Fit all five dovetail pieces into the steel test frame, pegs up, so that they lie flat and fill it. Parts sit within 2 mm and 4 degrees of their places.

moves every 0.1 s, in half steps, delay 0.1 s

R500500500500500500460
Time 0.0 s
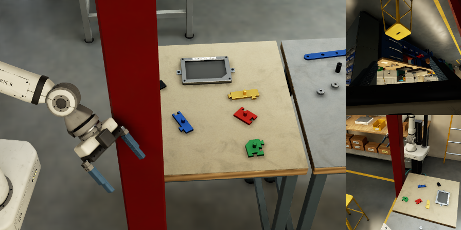C549 R466788448559569458558500582110e342726491

R489504495504504500460
R472512488511512500460
R456520486518520499500
R449524487522526499460
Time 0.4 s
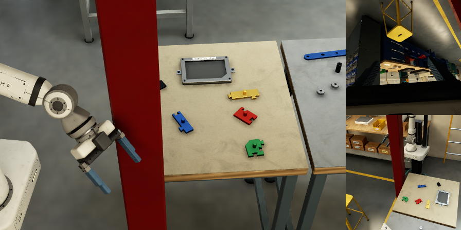C549 R459791446556572458565493575088e339727492

R447526491526528500460
R448526495526530500460
R446528499526528500460
R447528502526528500500
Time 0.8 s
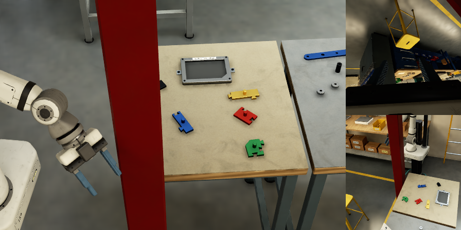C549 R450796446549578461578481560057e334727494

R448528504526528500500
R449528507526530500500
R448528511526528500500
R449528513526528500500
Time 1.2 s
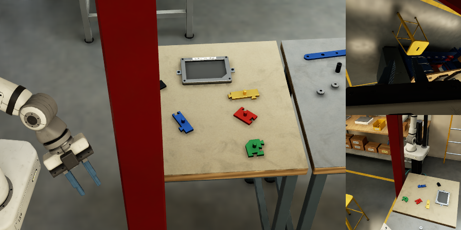C549 R440801447542584467587472539035e329728497

R448530515526528500500
R449530518526528500500
R448530520526528500500
R448528521526528500500
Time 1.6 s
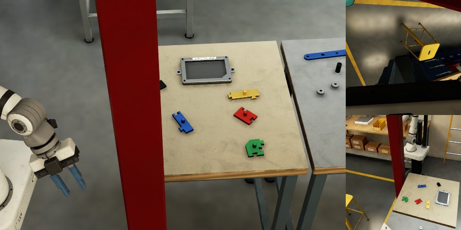C549 R428808451537590476593466513035e324730500

R450528520526528500500
R452526521524526499500
R467520517518520499500
R483510510
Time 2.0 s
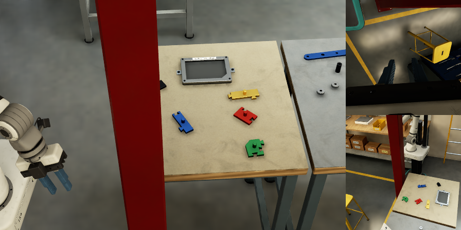C549 R420813455534592483593464492035e319732504

hold
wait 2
B500500502
B500500508
B500500518
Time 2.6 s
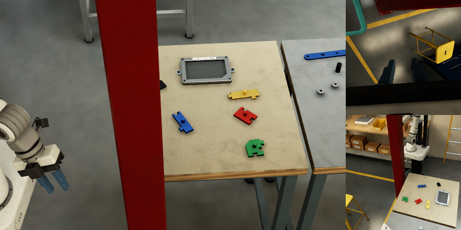C549 R419813455534593483593464492035e319732505

B500500531
B500500544
R502500501 B500500556
B500499568
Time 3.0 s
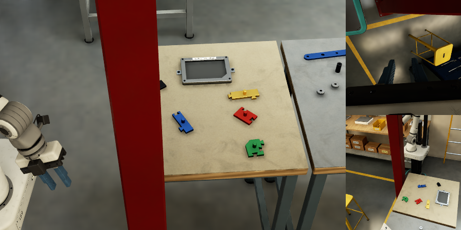C549 R421813460535593485593465497035e318732504

B500499578
R499500502 B501499590
B501498598
B500497605
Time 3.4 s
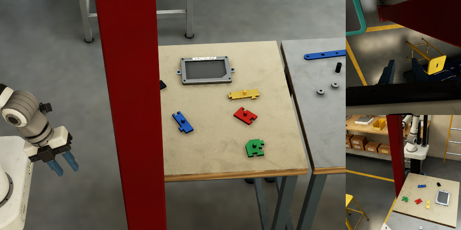C549 R425813474537593491593465511035e316732501

B501498614
B501497620
R503500503 B500495624
B499494627
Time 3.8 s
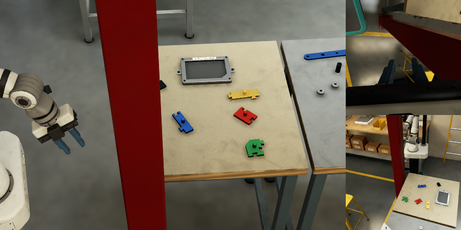C549 R427813495538593498588465531035e314732496

R496498494500498500500 B502497624
B503496625
B499490616
B500492615
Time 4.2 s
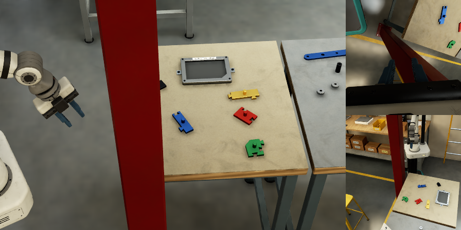C549 R422813520536593509575465556035e314732491

B501494613
B497489603
B497489594
B500493583
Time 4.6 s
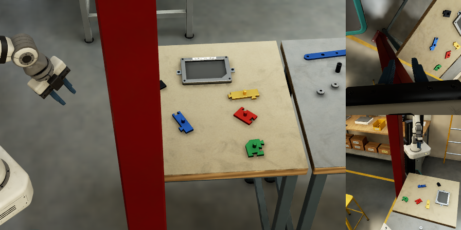C549 R412812538533593519560464572035e314732487

B499490576
R502500494 B498487563
R505496483502502501500 B501490554
B501489547
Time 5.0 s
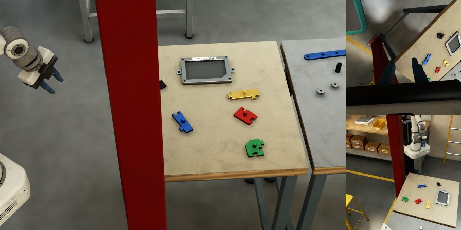C549 R404813549530593523549464579035e314732484

B500487536
B501488528
R500500500 B503488518
B509488509
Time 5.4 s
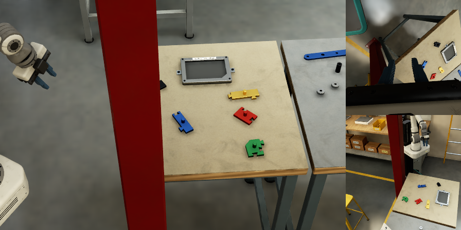C549 R398813556529593524544465583035e314732483

B518487507
B529488508
B539489513
B547491516
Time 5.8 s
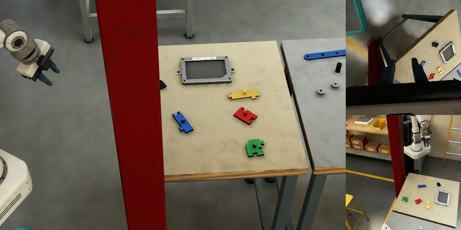C549 R405813562529593524546465582035e319732492

B552492517
B556492517
B556493517
B554494517
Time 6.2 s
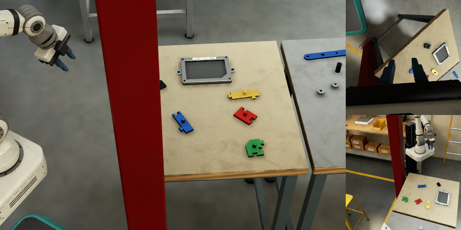C549 R417813580529593523546465582035e330732509

B550494517
B543495517
B534495517
B524495518
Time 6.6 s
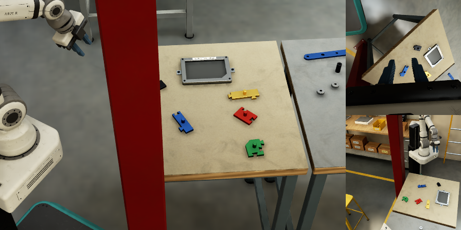C549 R425813593529593523546465581035e339732524

hold
hold
hold
hold
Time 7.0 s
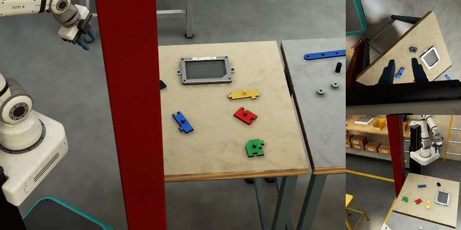C549 R425813597529593524545465582035e340732525

hold
hold
hold
R522504500503512508500 B500500500
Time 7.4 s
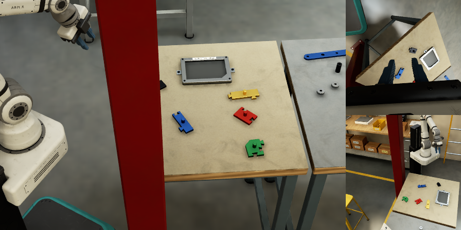C549 R425813598529593524544465583035e340732525

R545508502505524513500
R563512500506532518500
R565512499507534518500
R569514496507536518500
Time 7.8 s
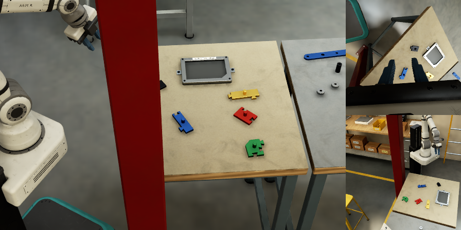C549 R434814597524594523560467573035e348728536

R571518491508536516500
R573522487510536517500
R574526483510536517500
R576528480511534515500
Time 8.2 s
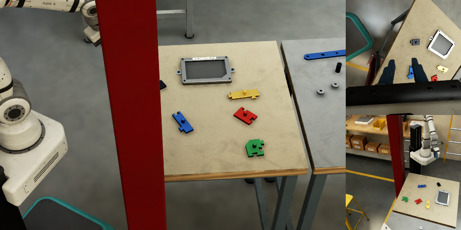C549 R448818596517595524580472552035e362726546

R577530478509534515500
R576534473511536515500
R575538471511536515500
R577544465512536514500
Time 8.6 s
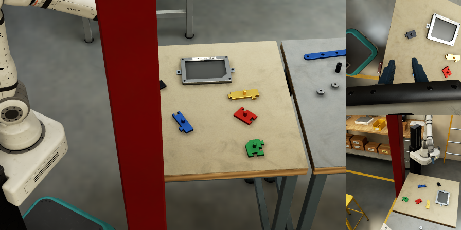C549 R466826590512595528595480526035e379727551

R578548463512534512500
R577556461512536512500
R576562458512536514500
R575570456512536512500
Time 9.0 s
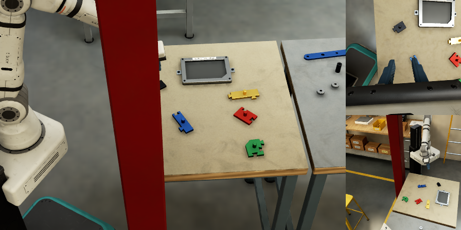C549 R481837582511594534599488500035e397731552

R571576454512534512500
R565586458511532509500
R558592466510530508500
R544592477506524507500
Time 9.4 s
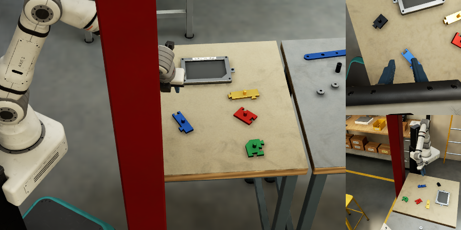C549 R493852574512592538598496479035e417739549

R529584488504518506500
R515568500501510503500
R506552507500506500500
R501530507
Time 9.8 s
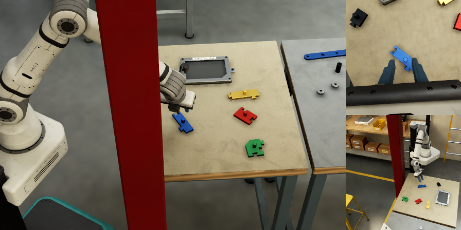C549 R499869573513591539595500468035e428747549

hold
hold
hold
hold
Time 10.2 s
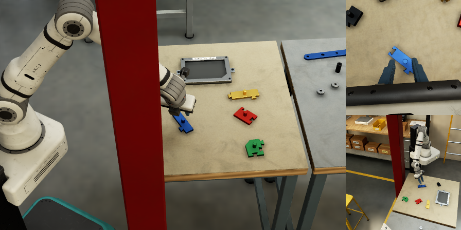C549 R499870573513591539595500468035e428747549

R503514499
R504532500
R506546502
R507548505
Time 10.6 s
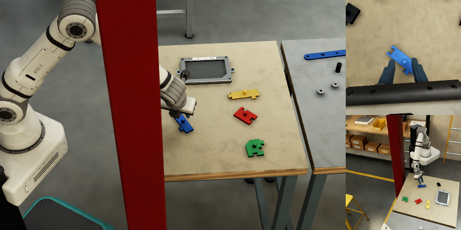C549 R500877573513591539595500468035e432750549

R504540506
R504528506
R500514504
hold
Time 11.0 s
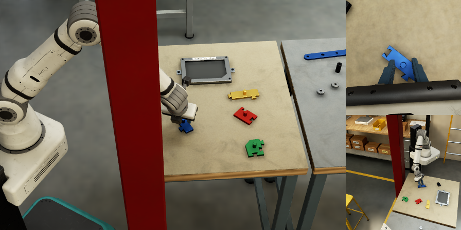C549 R500882574513591539595500468035e436754550

hold
R500500500498500499466
hold
hold
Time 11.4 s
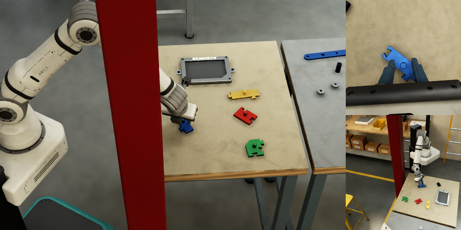C549 R500882574514591538595499468035e436754550

hold
hold
hold
hold
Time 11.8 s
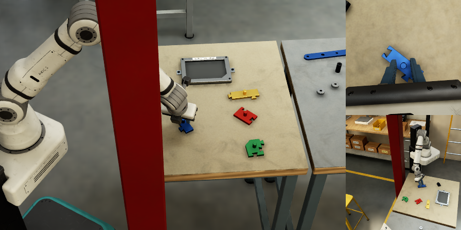C549 R500882574514591538595499468019e436754550

hold
hold
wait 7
R500480500500502500500
R500460504500504500500
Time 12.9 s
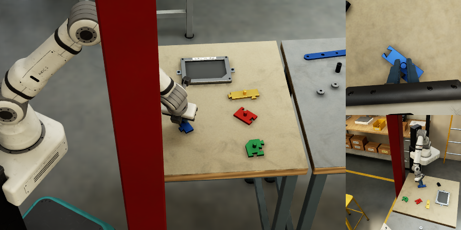C549 R500882574514591538595500468012e435753550

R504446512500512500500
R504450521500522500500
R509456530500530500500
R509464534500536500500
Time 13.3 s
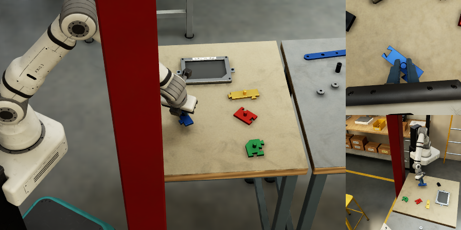C549 R501871578519591536589499455012e428747553

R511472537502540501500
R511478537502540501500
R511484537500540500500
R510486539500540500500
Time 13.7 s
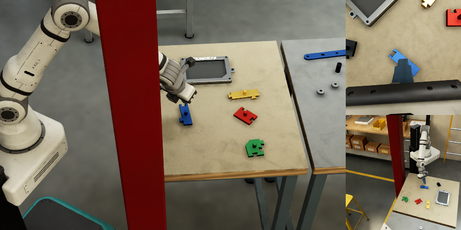C549 R504866585528592529573500432000e424745558

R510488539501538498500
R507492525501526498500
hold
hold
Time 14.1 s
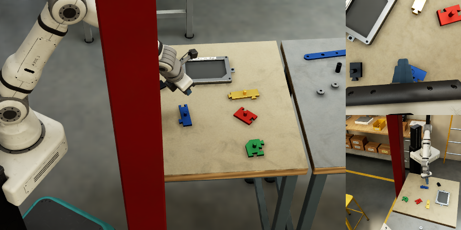C549 R505865591533591524559499419000e422744562

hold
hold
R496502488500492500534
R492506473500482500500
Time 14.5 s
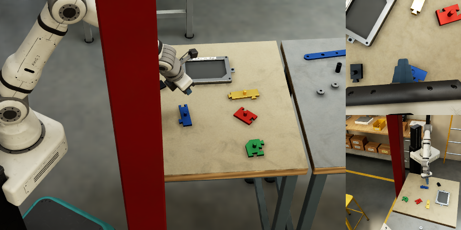C549 R505865590533591524560499420000e422744561

R491510466500472500500
R489512469500466500500
R489516474500462500500
R491518475502460501500
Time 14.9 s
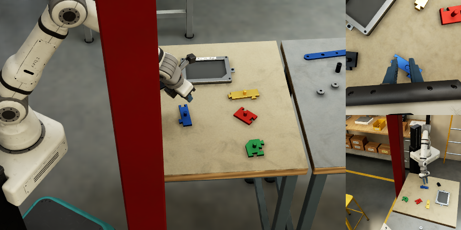C549 R502867584527591531577499436034e424745556

R491520479500464500500
R494522484500470500500
R495524491500480500500
R500524496500488500500
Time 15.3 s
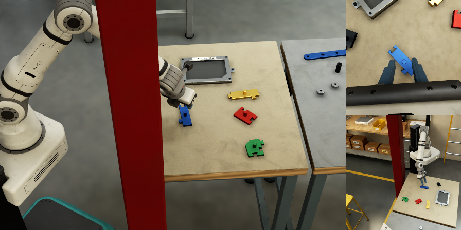C549 R501871580520591536588500453034e429748554

R500516500
R500506500500498500500
hold
hold
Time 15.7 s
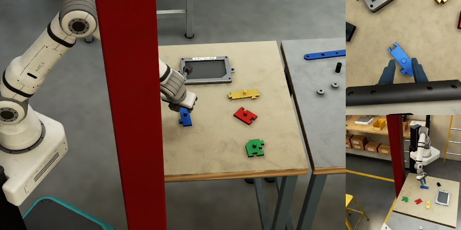C549 R501874580518591537590500456034e430749553

hold
R504518506
R505534509
R506544511
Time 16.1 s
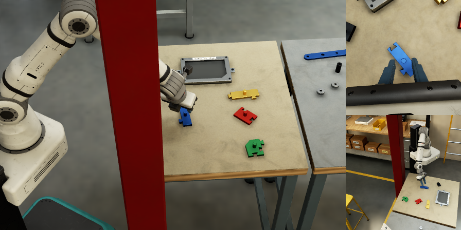C549 R502876581519591537590500456034e433751554

R505534509
R500520504
hold
hold
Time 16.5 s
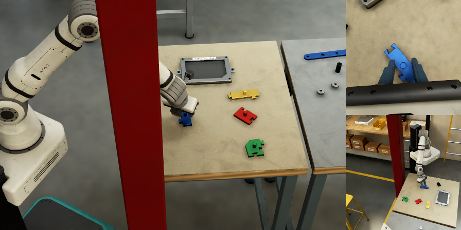C549 R502882582518591537590500456034e436754555

R500500500499500502466
hold
R500500500500500500500
hold
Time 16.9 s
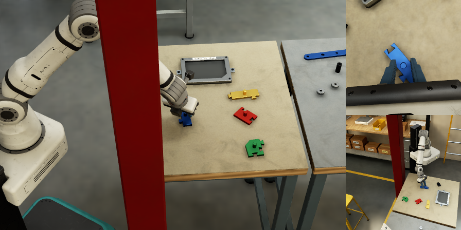C549 R502882582518591537590500456020e436754555

hold
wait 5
R499500502
hold
hold
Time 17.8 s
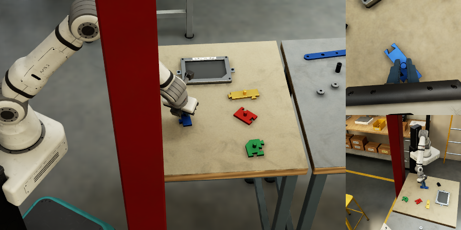C549 R502882582518591537590500456012e436754555

hold
R499478502500502500500
R500458504500504500500
R504444512500512500500
R505448519500520500500
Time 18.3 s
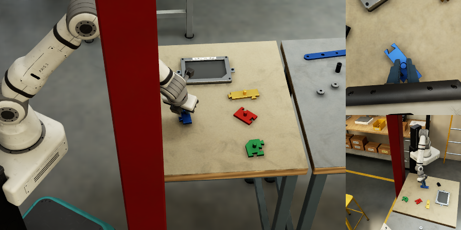C549 R502877583519591537589500454012e432750556

R510456528500528500500
R509464534500534500500
R511470537500538500500
R510476539500540500500
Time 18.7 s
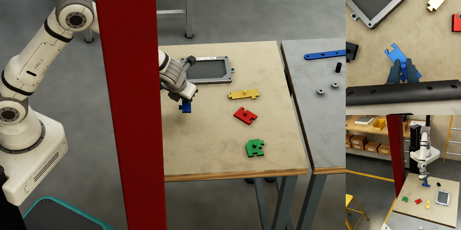C549 R504868590527591531575500434012e426746560

R511482537501540498500
R511486537501538498500
R511488537500538500500
R510488539502540501500
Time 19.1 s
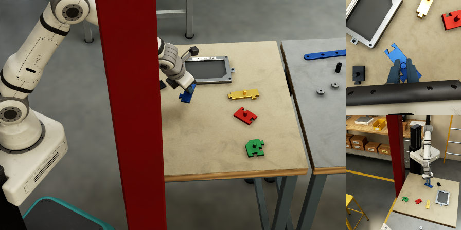C549 R506865596534591523558499418012e423745565

R510490539502540501500
R511492537500540500500
R511496537500540500500
R512496538500540500500
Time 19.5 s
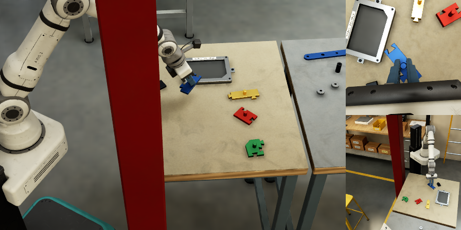C549 R509863605539591512530499405012e422746572

R511498537500540500500
R511496537501540498500
R511500537501540498500
R511500537501540498500
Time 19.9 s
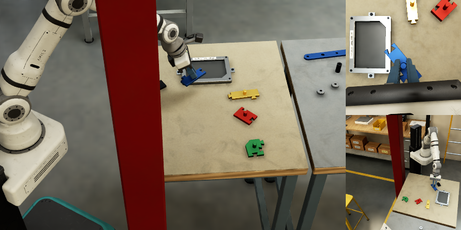C549 R511863612541591500503499400012e424750579

R511504537502540501500
R511504537502538501500
R511508537500538500500
R511510537500538500500
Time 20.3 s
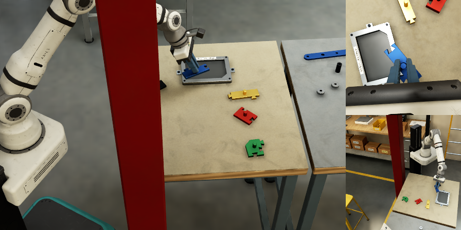C549 R514864620540591489476499403012e426755586

R510516539500540500500
R509522536500538500500
R507528529500530500500
R506534522500522500500
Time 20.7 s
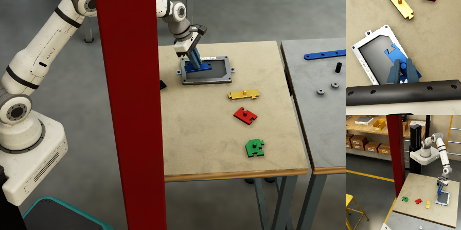C549 R515869627536591479452499412012e431764594

R504536512501514498500
R501536507
R499524502502502501500
hold
